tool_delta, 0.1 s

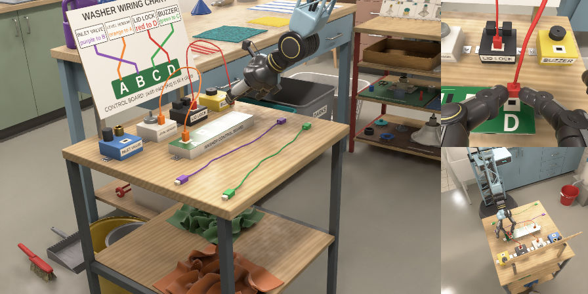R 19 523 1509, -59 64 49, 64 0 77, 11, tips 0 -19 176, 30 95 176, 0 15 178, -30 95 176. Base. Camera 619, -2 41 91, 100 5 0

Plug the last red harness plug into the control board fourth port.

R490501509501502498489t500510496i500500500m500484494 B500500500
